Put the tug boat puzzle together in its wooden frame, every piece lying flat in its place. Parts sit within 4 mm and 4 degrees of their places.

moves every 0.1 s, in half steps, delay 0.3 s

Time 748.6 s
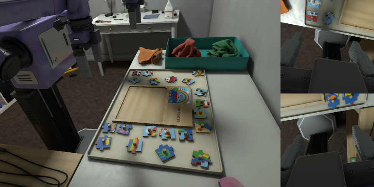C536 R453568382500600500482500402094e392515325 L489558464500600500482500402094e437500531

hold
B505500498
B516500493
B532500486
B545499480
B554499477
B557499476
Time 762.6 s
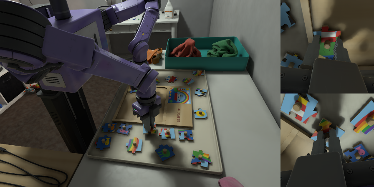C536 R496625367500600500428500431011e445520323 L489628437500600500460500408030e510539512

R513488519500396502500e507532485 L468486443500490500500
R510488521500390500500e511530491 L461490431500488500500
R510490521502390500500e509528491 L458492425500488500500
R510494523502390500500e511528493 L456494420500486500500
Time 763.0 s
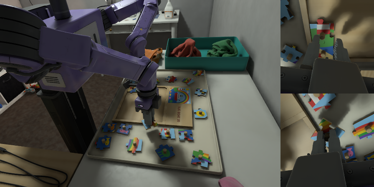C536 R497622369500600500462500408011e445522322 L487623434500600500462500407030e510536508

R512496521500388500500e514530495 L454494420500486502500
R512500523500388498500e516530497 L454496418498486502500
R510500523500388498500e516530499 L454496418498486500500
R510500523500388500500e516530499 L454498420498486500500
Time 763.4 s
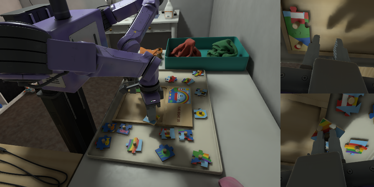C536 R499620374499600500539500408011e447529320 L479621418500600501471501404030e511532486

R510500521500388500500e516530501 L456500420498486500500
R512502521500388500500e516530501 L456502420498486500500
R512504521500390500500e516528503 L456506420500486500500
R510502521500396500500e516528503 L454506418500486500500
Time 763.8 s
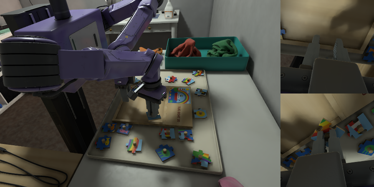C536 R501620377500600500585500448011e450533320 L472621405500600501479501402030e508532473

R509502519500404498500e512528503 L454508418498486500500e464526425
R507502517500424498500 L458510425498486500500e465532433
R505504512502446500500 L463516431498488500500e466530443
R504510506500470500500 L472518446498490500500e469524454
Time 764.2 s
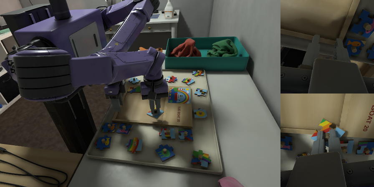C536 R503620381500600499599501515011e453538320 L464622390500600501488501401030e502533457

R500522502 L479518462
R500520500 L490514479498496500500
R500512500500500500500
L500502498
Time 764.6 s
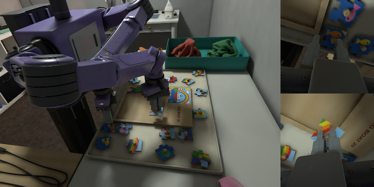C536 R504622384500600500585500553011e455542321 L456625376500600501496501400030e494539444

hold
hold
R500512502 L502512500
R502522502 L502522502
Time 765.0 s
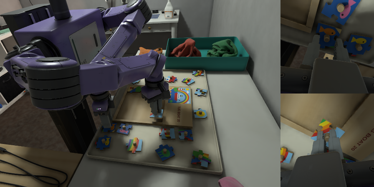C536 R504624384500600499585500553011e455543321 L455626375500600500498500400030e493540443

R500528502 L500528502
R500522500 L500524500500500500495
R500516500 L498516500
R500512502 L500508500500500500477
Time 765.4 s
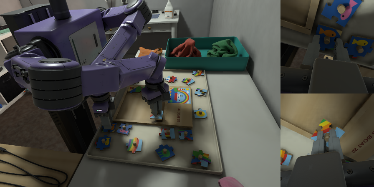C536 R505627384500600499585500553011e456544322 L456629375500600500498500400030e493541442

R500510502 L500504500
R500508500
R500504500
hold
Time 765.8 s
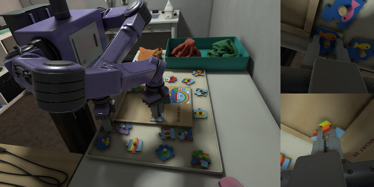C536 R504630384500600500585500553011e456546322 L455631375500600500498500400030e493542441

L500500500
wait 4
L500478500e504492506
R498502498500500500519 L500456502500504500500e507482513
L505446510500518500500e514480521
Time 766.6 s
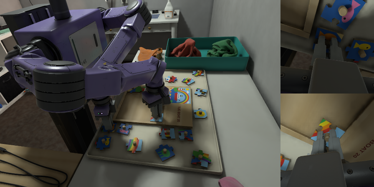C536 R504630384500600500585500553011e456546322 L455631375500600500498500400011e493542441

R500498498 L508454523502538500500e522488528
R500480500 L515464537502564500500e533498539
R500462500 L520472552500586500500e542508549
R494460494 L524482560500604500500e548520558
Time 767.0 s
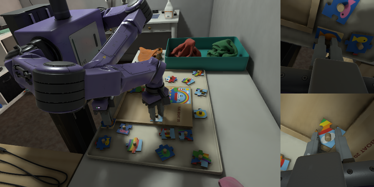C536 R504630384500600500585500553030e456546322 L456624376500600500491500400011e494540443

R489470487500502500500 L525490566502614500500e547530562
R482482475500504500500 L525494568502618500500e545536566
R477490466500506502500 L525496568502620500500e543540569
R471494458500508502500 L527498568502620500500e539542571
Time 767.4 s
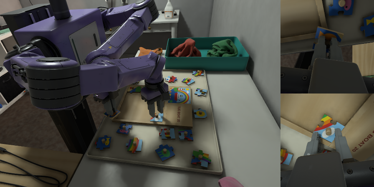C536 R504624382501600500585500553030e454543320 L460619387500600499432499426011e504542455

R467494455500508500500 L527498570502620498500e535544573
R466496451500506500500e447504464 L527500570500620498500e526544574
R466498451500506500500e444506466 L525502570500620500500e524546574
R468498451500506502500e446510470 L525506568502620500500e516548577
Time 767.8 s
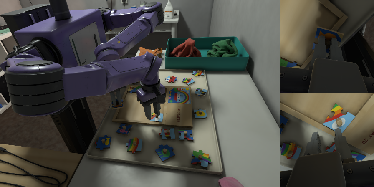C536 R499622375500600500587500549030e447542315 L465618399500600500400500494011e511550468

R467498453500508502500 L525506568502620500500e512548577
R467502453500508502500 L527506568502620498500e506548577
R465504453498508500500 L527506568500618498500e500546580
R465506453498506500500 L523506564500610498500e496540578
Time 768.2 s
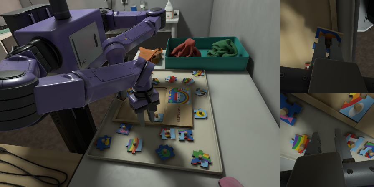C536 R493622367500600500589500546030e439543310 L469619410500600500418500557011e514556479

R465506453500506500500 L522508558500600500500e492536576
R469510456500506500500 L517508543502578500500e492530556
R473512460500506500500 L512510529502554500500
R478514468 L505518514502528500500
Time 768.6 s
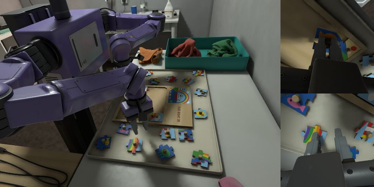C536 R487623358500600500591500541030e426546304 L474620424500600499484501599011e514567498

R486514479500504502500 L502524506
R491510489 L500520502500502500500
hold
R500502500498500500500
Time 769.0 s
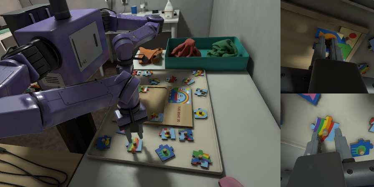C536 R483625352501600500592499539030e419548302 L475622428500600500509500600011e512570503

R500500500
hold
R500502500 L500502500
R502512500 L498512500
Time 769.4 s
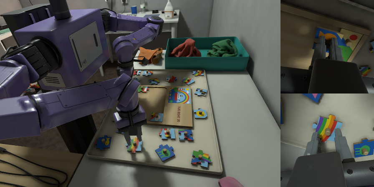C536 R482626351500600500593500538030e418549302 L475624428500600500509500600011e512571503

R502522500 L496522498500498500500
R502526500 L498526498
R500524500500500500495 L500522500e494520502
R500516500 L500516500
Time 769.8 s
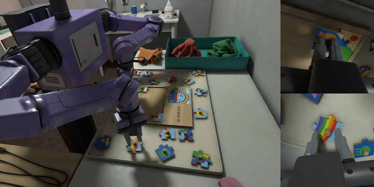C536 R482628351500600499593500538030e418549302 L475626428500600500508500600011e512572503

R500508502500500500482 L500514500
R500504500 L500510500
R500504500 L500508500
hold
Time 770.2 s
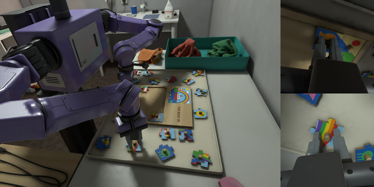C536 R482631351500600499593500538011e419550302 L475630427500600500508500600011e511575503

hold
R500480500 L500500500500500500519
R500458502 L500496500
R507446513 L500480500
